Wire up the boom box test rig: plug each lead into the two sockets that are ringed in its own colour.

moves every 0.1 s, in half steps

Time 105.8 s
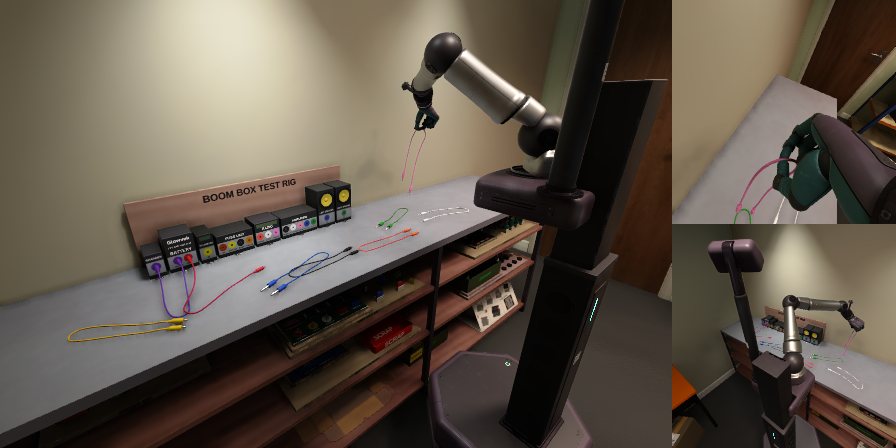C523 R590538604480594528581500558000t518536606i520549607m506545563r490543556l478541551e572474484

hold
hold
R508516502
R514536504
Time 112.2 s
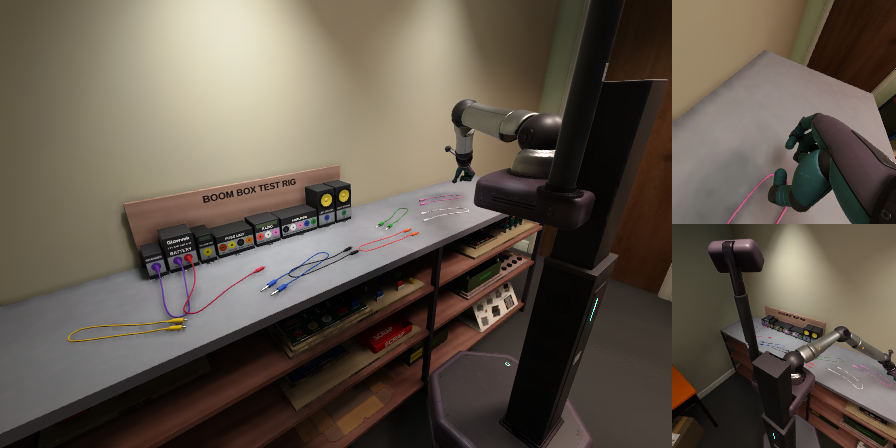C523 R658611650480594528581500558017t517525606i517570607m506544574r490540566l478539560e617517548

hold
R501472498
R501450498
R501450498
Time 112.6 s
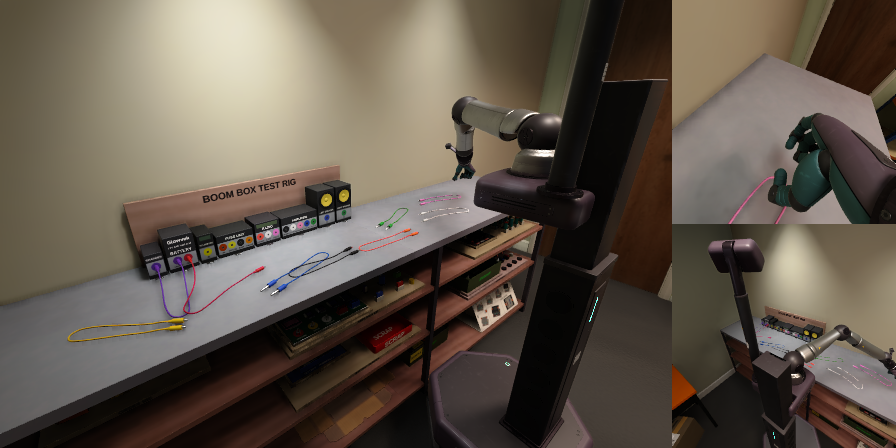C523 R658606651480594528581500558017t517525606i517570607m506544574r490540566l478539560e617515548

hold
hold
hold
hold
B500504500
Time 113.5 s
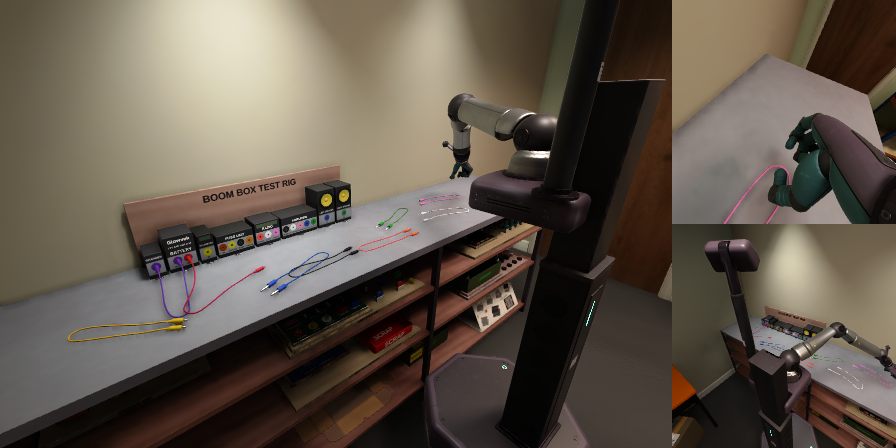C523 R651604645480594528581500559017t517525606i517570607m506544574r490540566l478539560e611512543

R499496498 B501540499
B501547499
B500552500
B500557499
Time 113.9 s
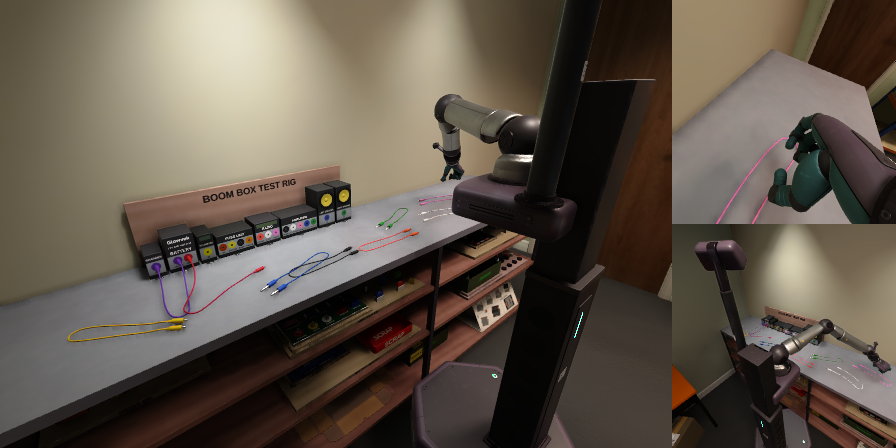C523 R635604634480594528581500558017t517525606i517570607m506544574r490540566l478539560e596512533

B501562499
B501566499
B501569500
B501572499
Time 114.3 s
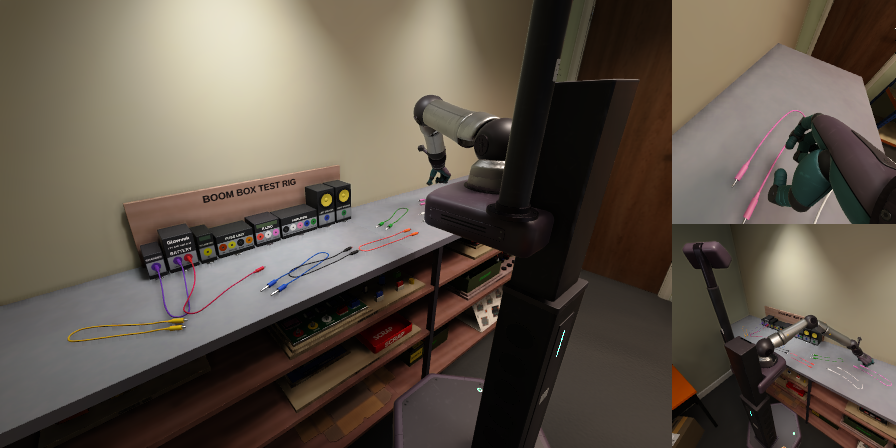C523 R613604618480594528581500558017t517525606i517570607m506544574r490540566l478539560e574512517

B501574499
B501575499
B500575499
B501575499
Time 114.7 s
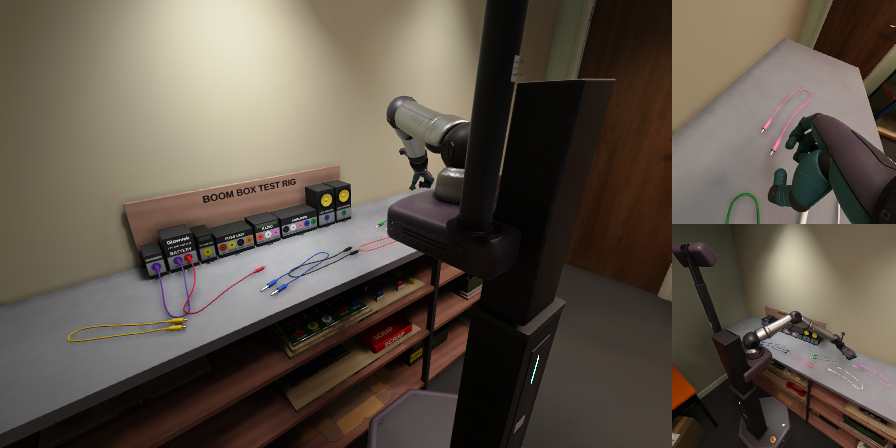C523 R588604600480594528582500558017t517525606i517570607m506544574r490540566l478539560e549512499

B501574499
B501571499
B501568499
B501565499
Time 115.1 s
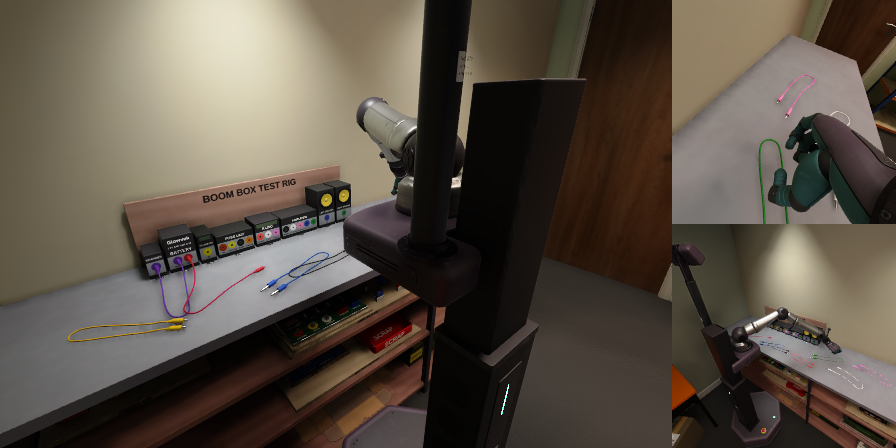C523 R564604583480594528582500558017t517525606i517570607m506544574r490540566l478539560e525512482

B501561499
B500555499
B500550499
B500544500
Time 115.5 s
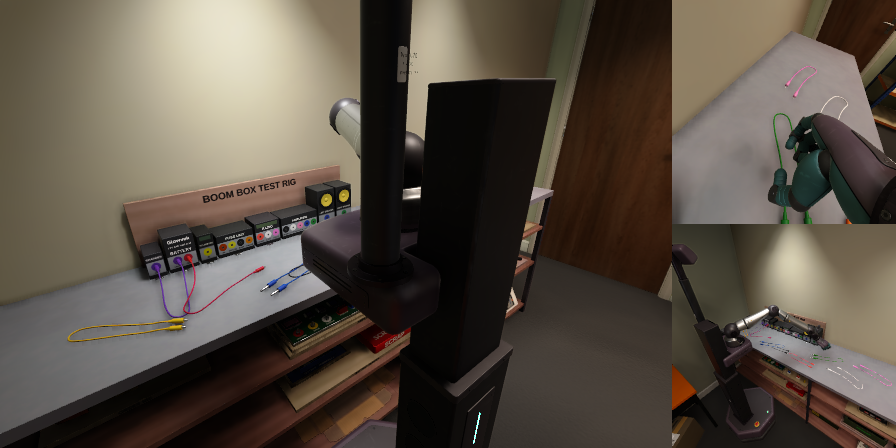C523 R546604570480594528582500557017t517525606i517570607m506544574r490540566l478539560e506512469

B501538500
B501530500
B500523499
B500515499
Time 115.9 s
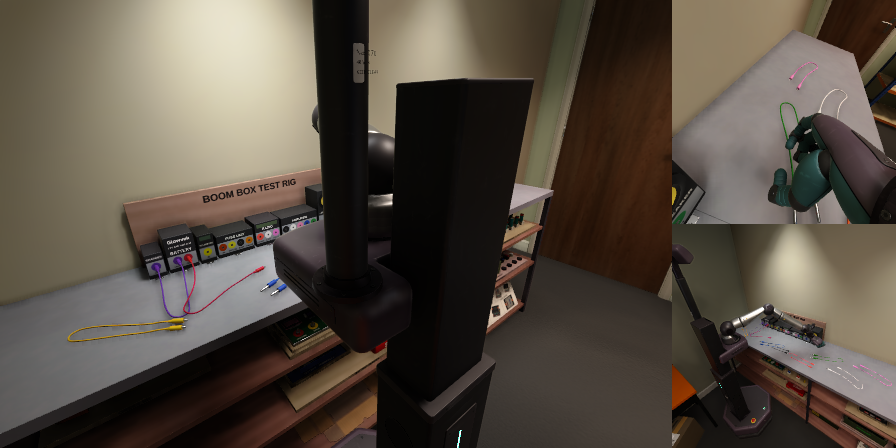C523 R536604563480594528582500557017t517525606i517570607m506544574r490540566l478539560e494512461

B500508500
hold
hold
hold
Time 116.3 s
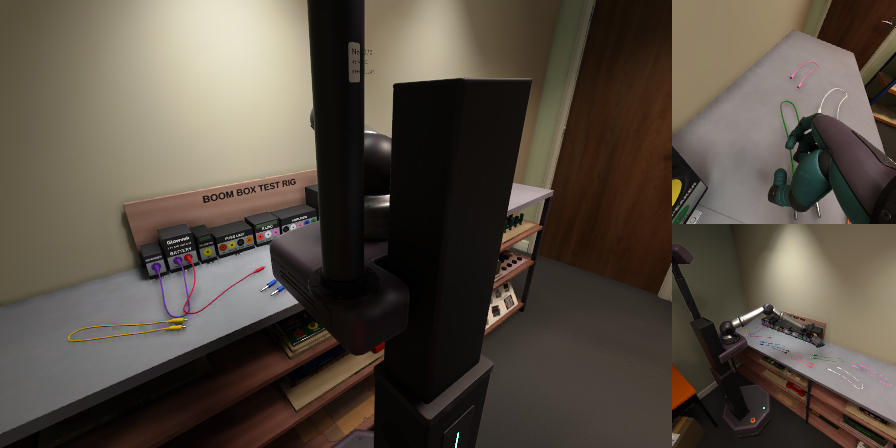C523 R535604563480594528582500557017t517525606i517570607m506544574r490540566l478539560e493512460

hold
hold
R485496479500486500500t500505500i500495500
R466496458500470500500
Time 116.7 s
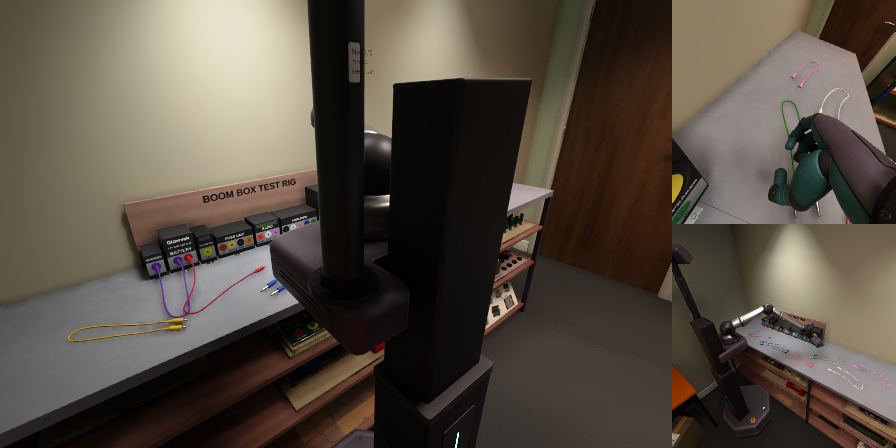C523 R534604562479594527580500560014t517527606i517567607m506544574r490540566l478539560e493511460

R445496433500452500500t500503500i500498500
R431496419500442500500t500501499i500499499m500500499r500500499l501500499
R420494412500434500500t500498500i500499500m499500500r500500499
R411492408500430500500t500502499i501495499m500500498r500500498l500500498
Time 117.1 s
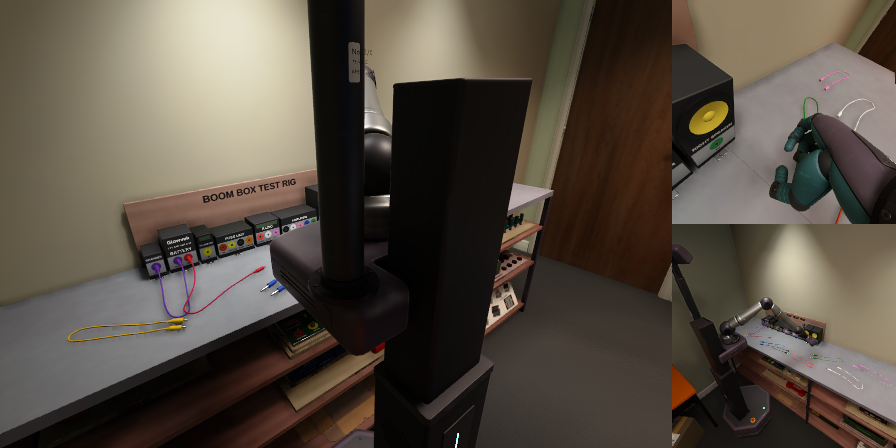C523 R523605548472594519556500583012t517528606i518565607m506544574r490540565l479539559e511493456

R407488407500426500500t500501501i500499501m500500501r500500501l500500501
R400488401501420502500t500504499i500497499m500499500r500501500l500501500
R396486393501414502500t500500501i499501501m500500501r500500501l500500501
R394488386501412502500
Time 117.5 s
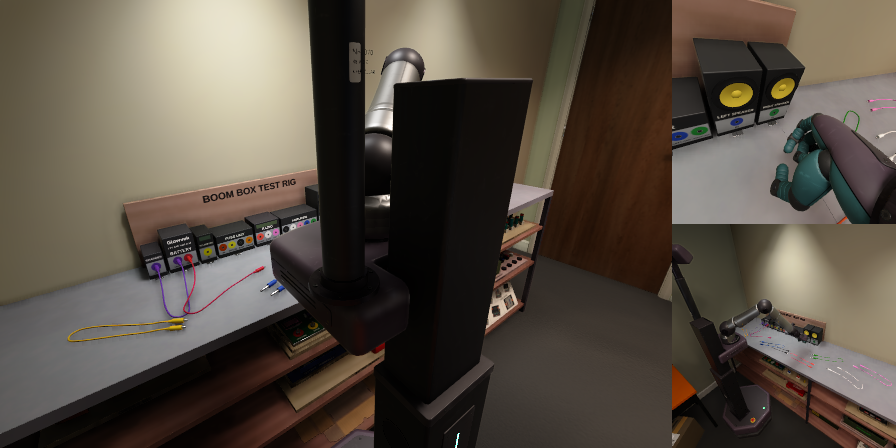C523 R506603531467594505514500599008t517531606i518563607m506543574r490540566l479539559e538487449

R393488384499410502500
R393492384499410502500i500501500e595538472
R393496384499410502500
R391498382499410502500
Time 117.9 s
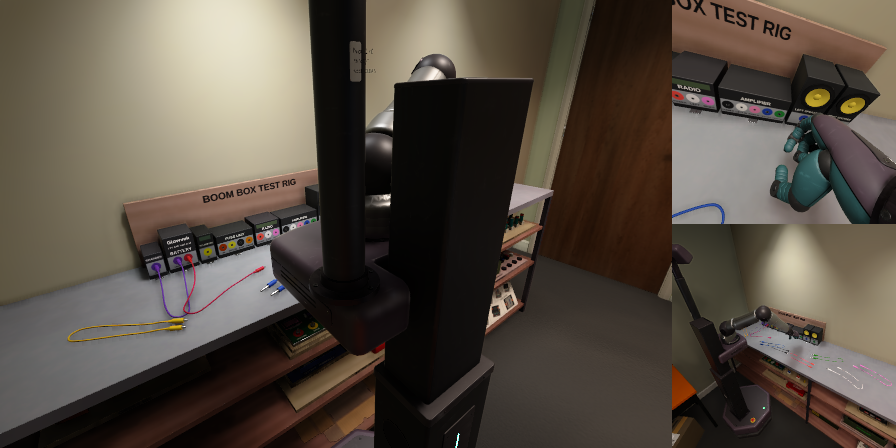C523 R488602511469594488463500593010t517530607i518565608m506544574r490540566l478539560e554491444

R390500379498410501500
R390502379498410501500
R390504379498410501500
R390506379498410501500
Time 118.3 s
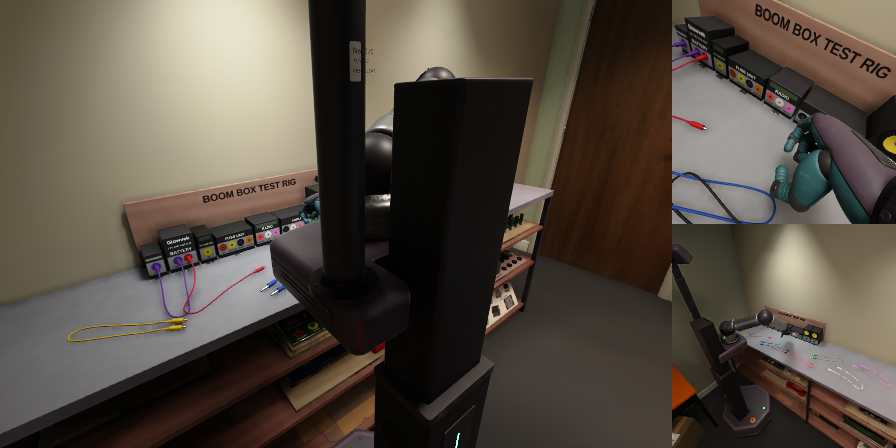C523 R469602491479594474421500562010t517530607i518565608m506544574r490540566l478539560e556497446

R390506379498410501500
R390506379498410499500
R390506379498410499500
R388508379500412500500
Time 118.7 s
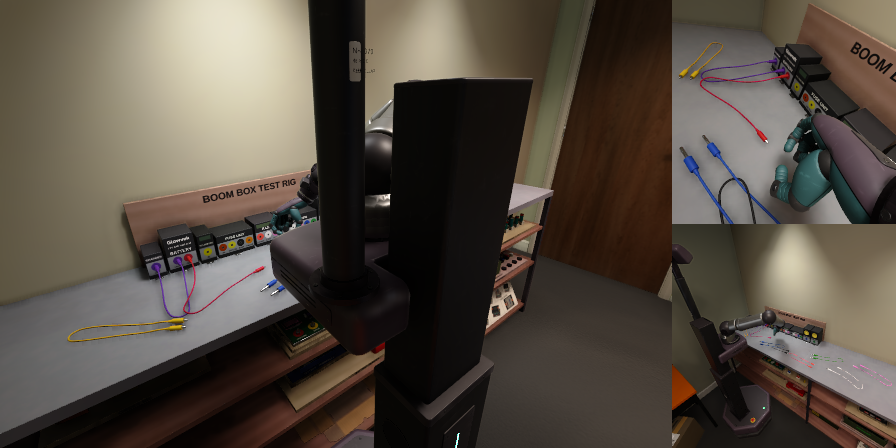C523 R451603471496594466401501514010t517530607i518565608m506544574r490540566l478539560e547503453

R390510379500412500500
R388512379500412500500
R388512379500410500500
R388514379500410500500e343552528
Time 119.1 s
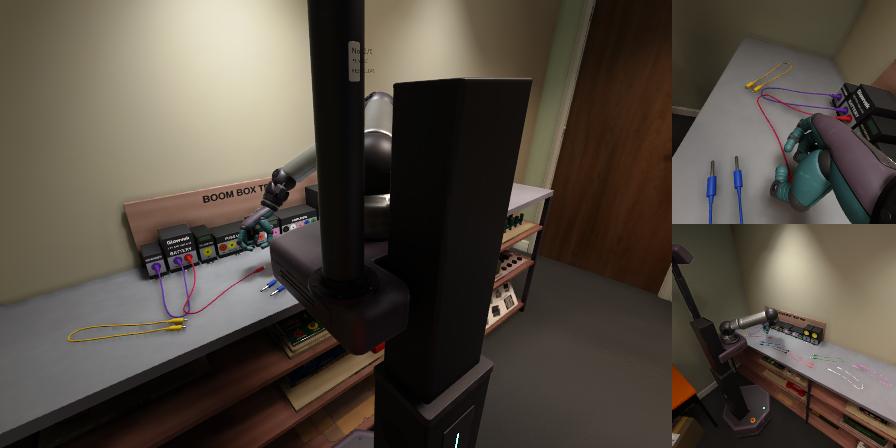C523 R433605451513594469407501462010t517530607i518565608m506544574r490540566l478539560e526509461

R390514379500412500500e332554515
R390516377498412499500
R390516377498412499500
R390518377500412500500
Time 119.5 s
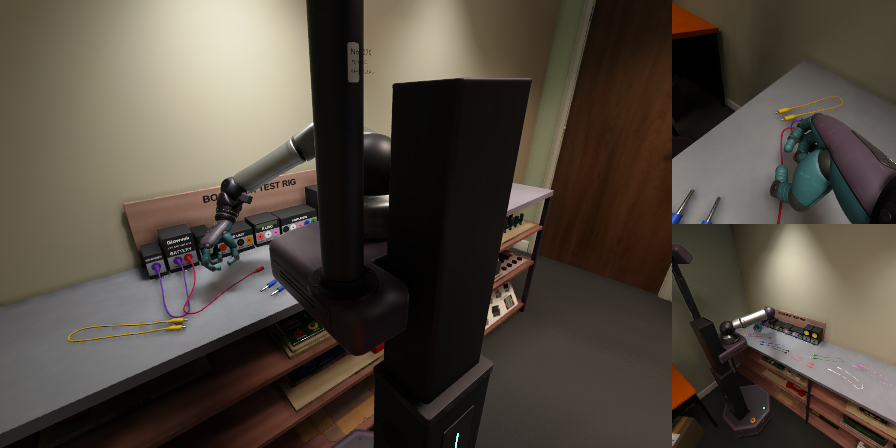C523 R415608431528594479439500421010t517530607i518565608m506544574r490540566l478539560e496518462

R393518376499412502500
R393518376499410502500
R395518376500412500500
R404530389500420500500
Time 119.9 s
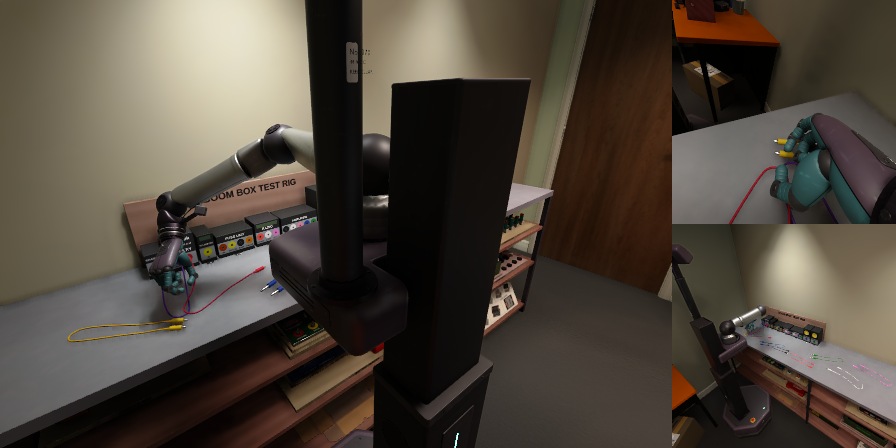C523 R396612412534594495486500401010t517530607i518565608m506544574r490540566l478539560e463526449

R420544404500432500500
R451554437500456500500
R477550469
R496534493
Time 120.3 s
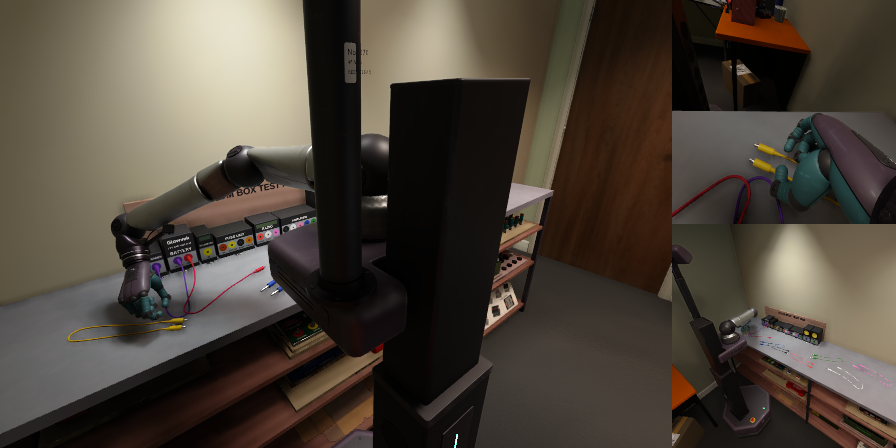C523 R388620402535594503511500401010t517530607i518565608m506544574r490540566l478539560e444536430

hold
hold
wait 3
R504498501
R506498502
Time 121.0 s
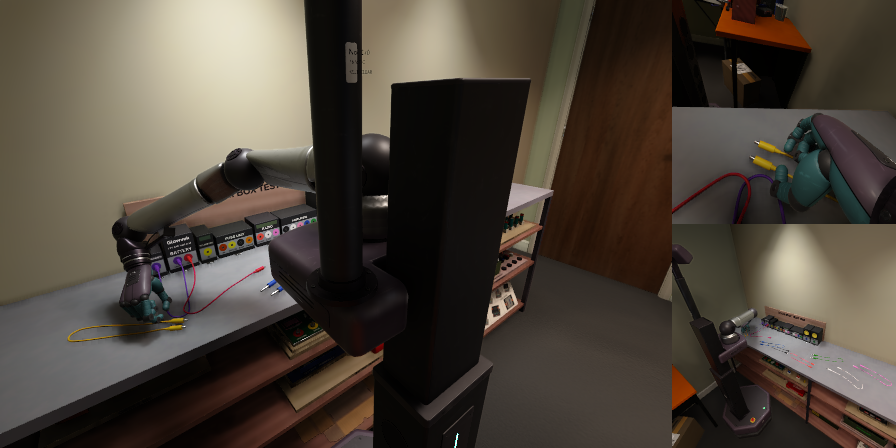C523 R388621402535594504511500401010t517530607i518565608m506544574r490540566l478539560e444537429

hold
R506498502
hold
hold
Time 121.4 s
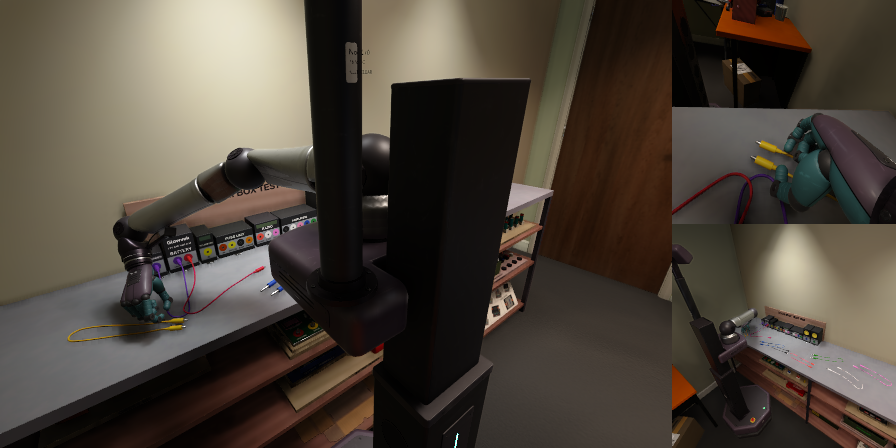C523 R388621402535594504511500401010t517530607i518565608m506544574r490540566l478539560e444537430

hold
R510498484t500495500i499504500e507500506
R519496468499498502500t498483504i497516503e509494513
R527494453t498481511i498523515e512490518
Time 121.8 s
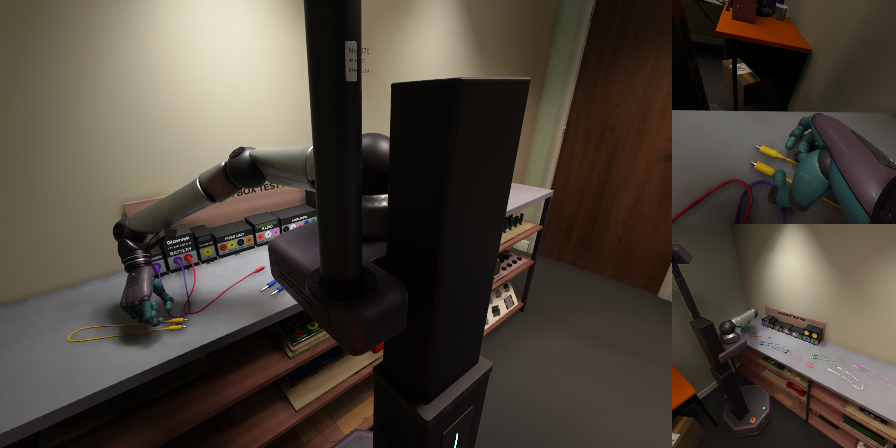C523 R390621399534594504511500401025t516519609i516575611m506544574r490540566l478539560e445537431

R530492450500496500500t498481516i498517515e509486513
R530492450i500507509e508486510
R527494455500498500500i500502503e506486508
R521496468t500498501e506494508
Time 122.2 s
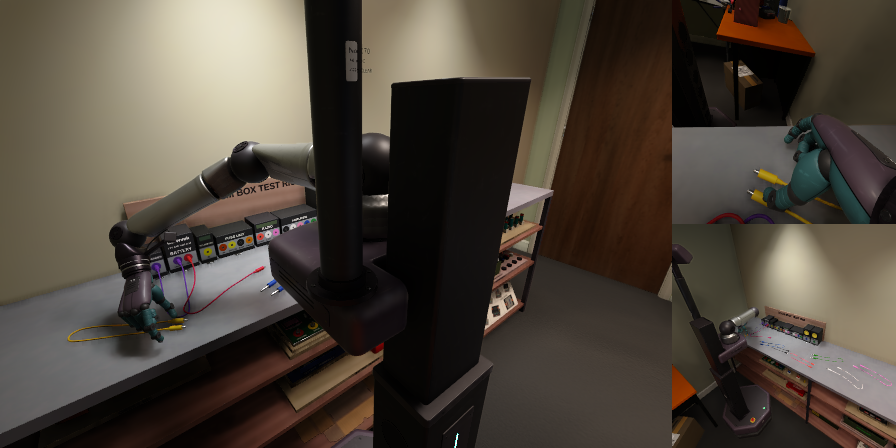C523 R394621391534594504513500401047t515505624i515588624m506544574r490540566l478539560e446534433

R513496483
hold
hold
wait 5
R502502499
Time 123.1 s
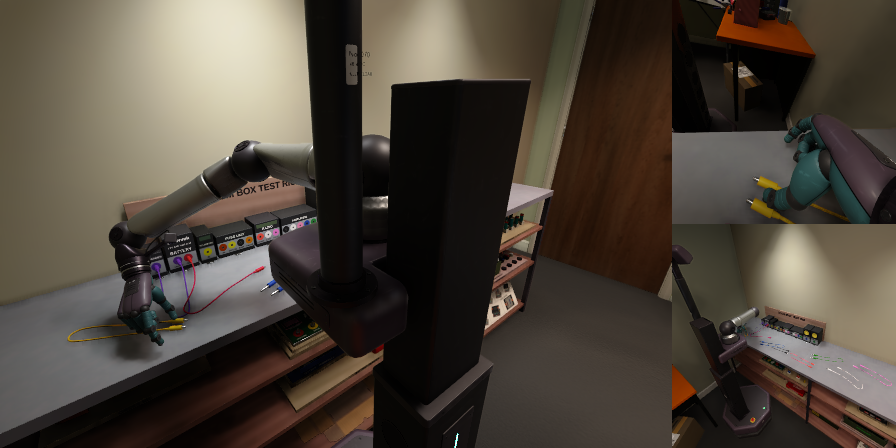C523 R395620390534594504513500401048t515504624i515589624m506544574r490540566l478539560e447534434

R502508499
R502514499
R502520501
R502522501
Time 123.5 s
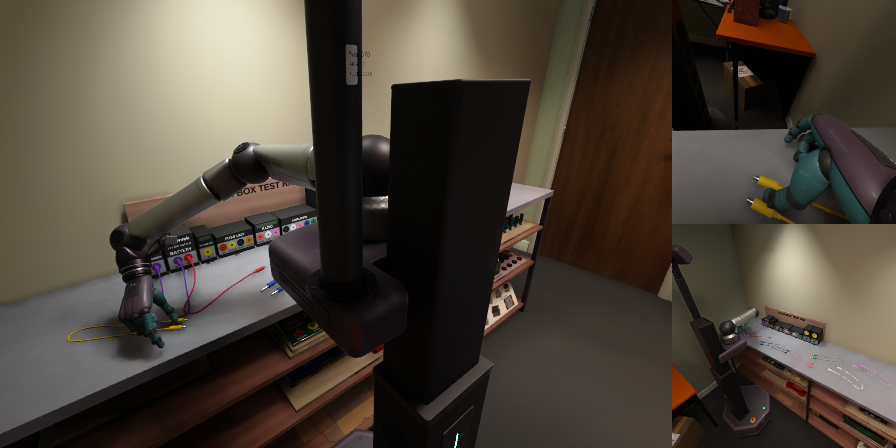C523 R395622390534594504513500401048t515504624i515589624m506544574r490540566l478539560e447535433

R503524505
R502516517
R498508531
R497504543
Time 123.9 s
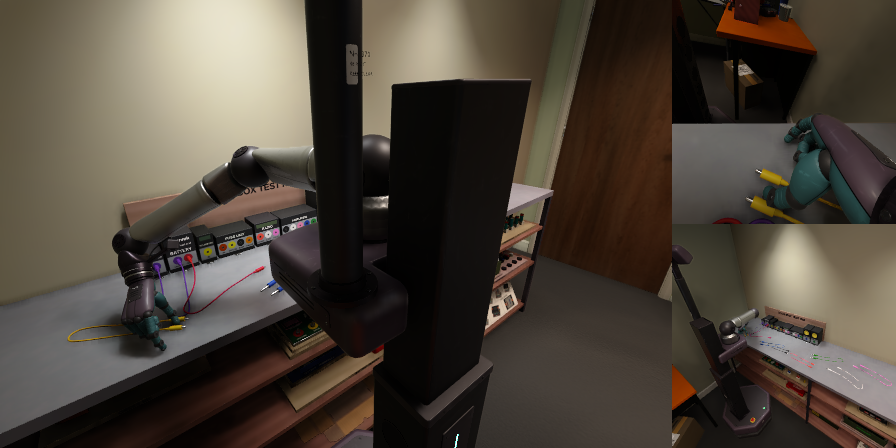C523 R395625392534594504513500401045t516506624i515589624m506544574r490540566l478539560e446537433

R498502547
R500490537
R502478523t497496500
R502470509t497496499
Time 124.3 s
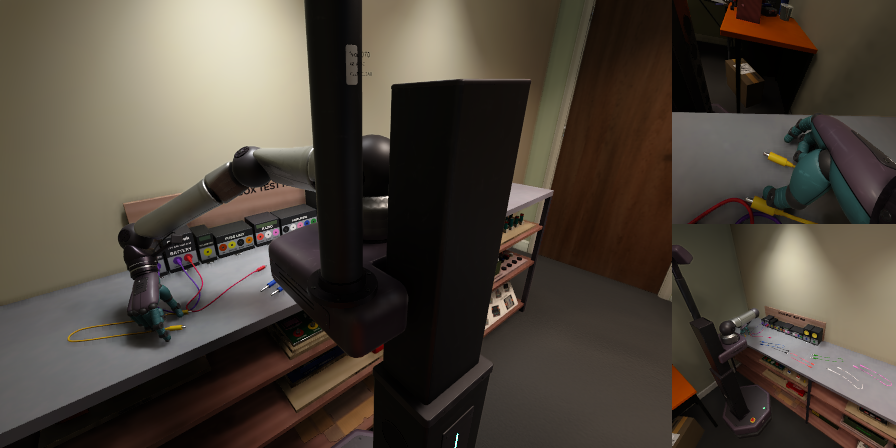C523 R394624398534594504513500401046t515505624i515589624m506544574r490540566l478539560e447537434

R502470501t498497499
R502480499t500499500
hold
Rt501501501
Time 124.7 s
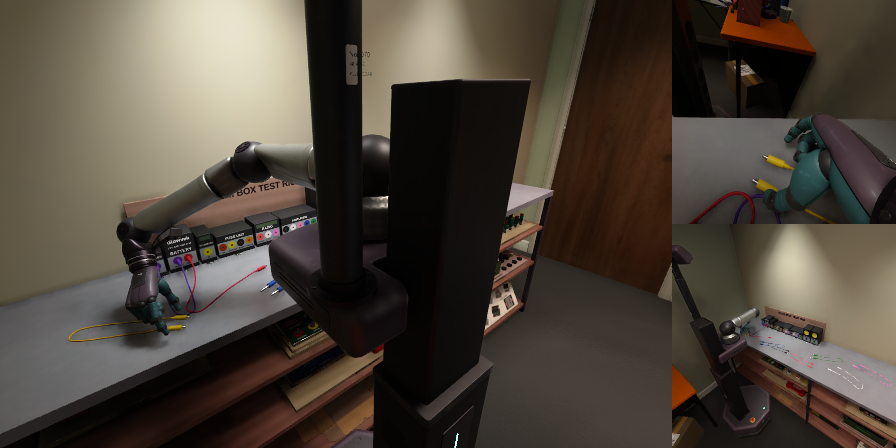C523 R394621398534594504513500401049t514503623i515589624m506544574r490540566l478539560e447534434

Rt501501500
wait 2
R493498496t501505495i501492488
R481498493t501511487i501488483
R472500490t501511484i501490485
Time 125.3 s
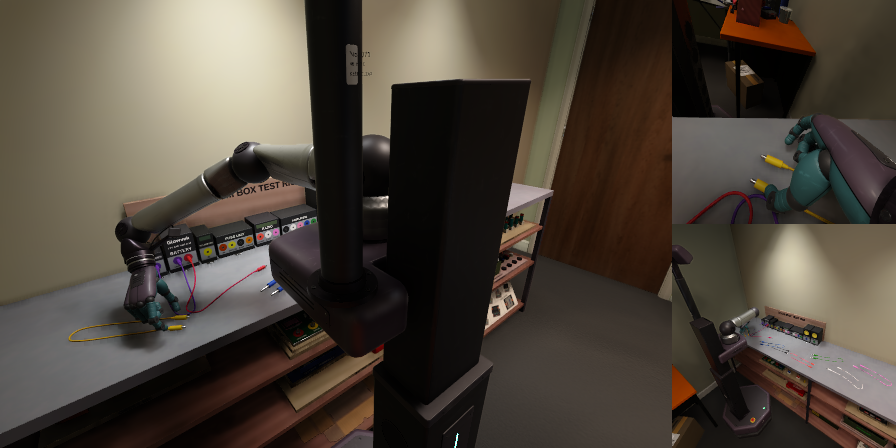C523 R392620398534594504513500401037t516510619i516580614m506544574r490540566l478539560e446535433

R468500489t501510488i501491494
R468500489t501510494i501490499
R470500490t500510498i501489500
R479500492t501510499i501495499
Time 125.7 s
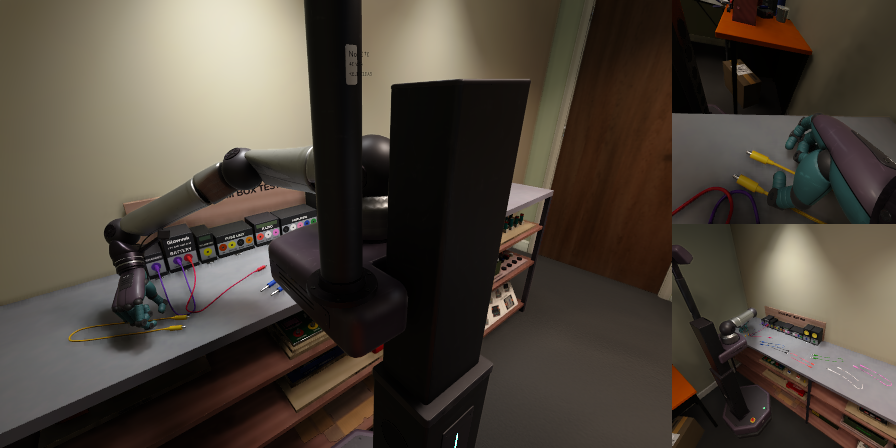C523 R387621396534594504513500401018t517523607i517568608m506544574r490540566l478539560e442537427

Rt500501500i500499499
Rt500498499i501498498m500500499r500500499l501500499
Rt500499500i500498500m500500501r500500501l501500500
Rt500503500r500500501
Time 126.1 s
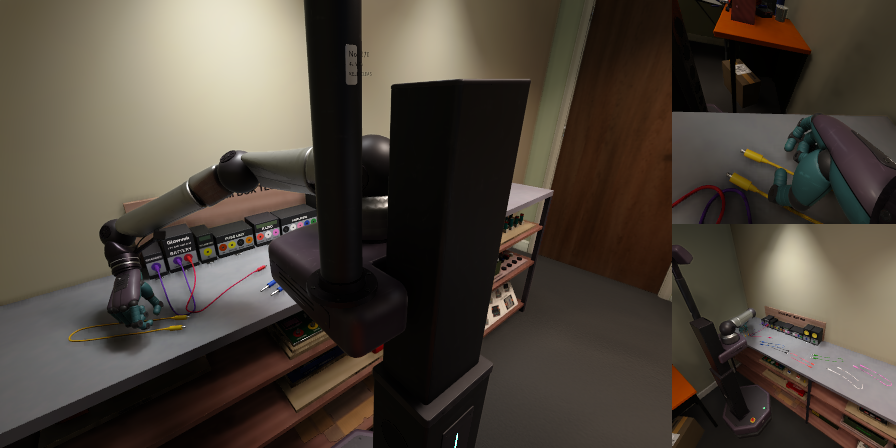C523 R385621396534594504513500401015t517525606i518565607m506544574r490540566l479539559e441538426

Rm500500501r500500501
Rt500501500i500499500
Rt500502499i500496499m500500498r500500498l500500499
Rt500500499i500499500m500500499r500500499l499500500
Rt500503499i500497499m500500499r500500499l500500499
Rt501501501i500502501m500500501r500500501l500500501
hold
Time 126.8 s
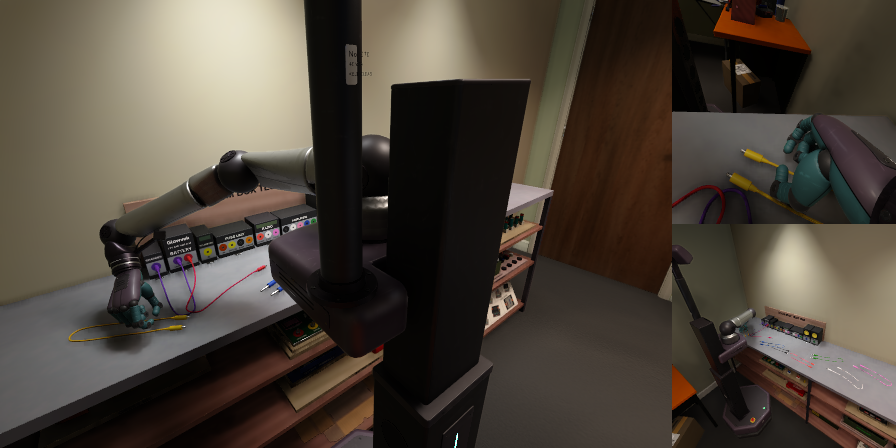C523 R385621396534594504513500401008t517530606i518562607m506543573r490540565l479539559e441538426

R509498496t499488502i498514501
R522496489t497482509i497522512
R534496482t498479515i498520516
R539496477t498484514
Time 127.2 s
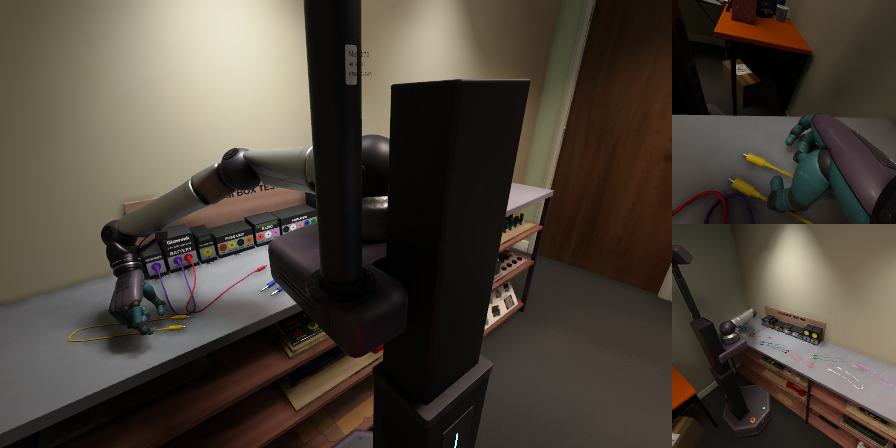C523 R387621394534594504513500401036t516513615i515584619m506543574r490540566l479539560e442536428

R541496478500502500500i500505505e523488531
R541496478e527492532
R534496482e522492525
R522498487
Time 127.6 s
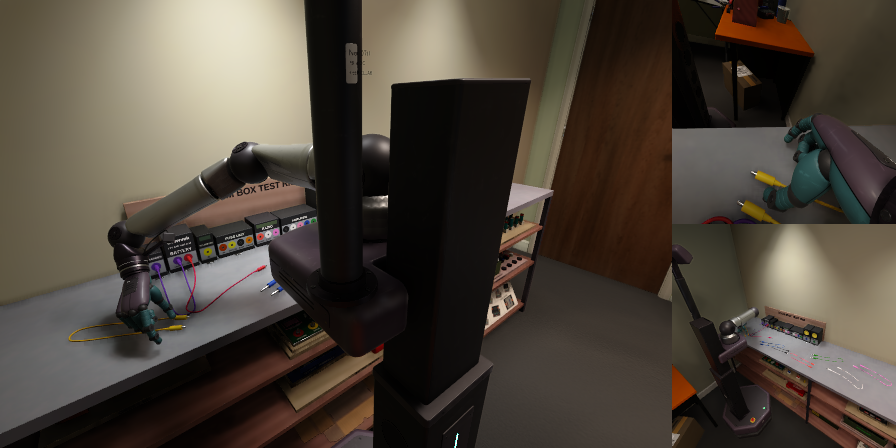C523 R394620391534594504512500401047t515504624i515589624m506543574r490540566l479539560e447534433

hold
hold
hold
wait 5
R502500499
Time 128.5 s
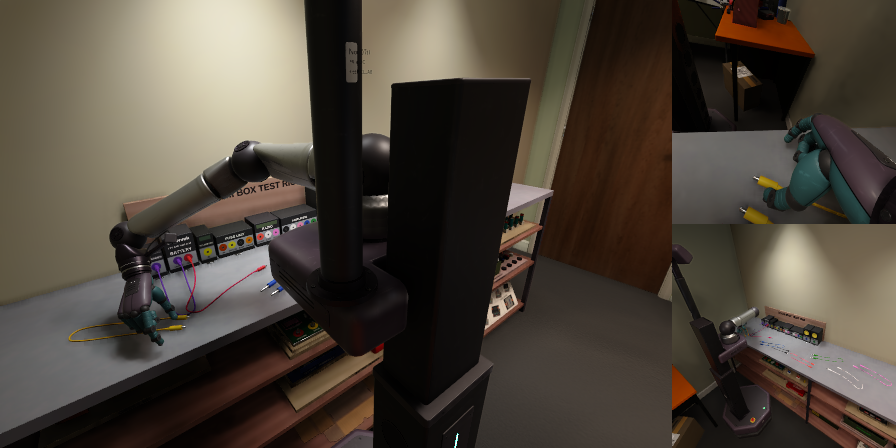C523 R395620390534594504512500401047t515504623i515589624m506543574r490540566l479539560e447534434

R502506499
R502514499
R502520501
R504522501
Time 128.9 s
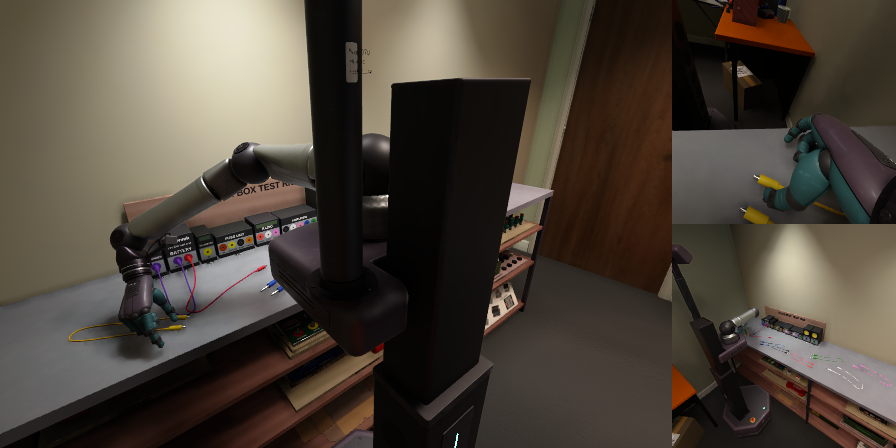C523 R395622390534594504512500401047t515504623i515589624m506543574r490540566l479539560e447535433

R503522503
R502516517
R498508531
R499504543t498499500
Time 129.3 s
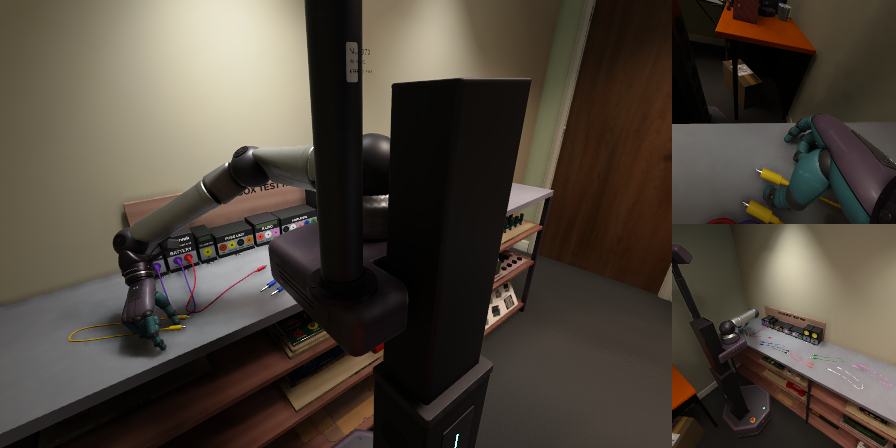C523 R394625392534594504512500401045t516507623i515589624m506543574r490540566l479539560e446537433

R498502545
R499490535t497496500
R500478523t496495500
R502470509
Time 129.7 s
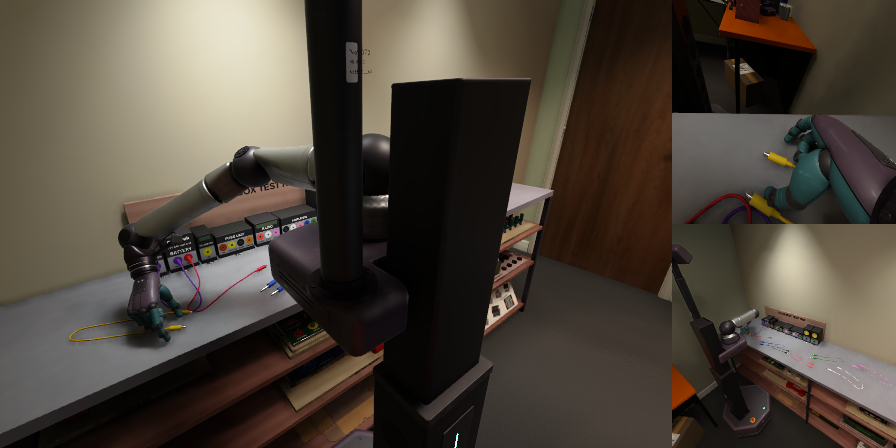C523 R394624398534594504512500401047t514505624i515589624m506543574r490540566l479539560e447537434

R504470501
R505480497t501498500
Rt503500500
Rt503501500
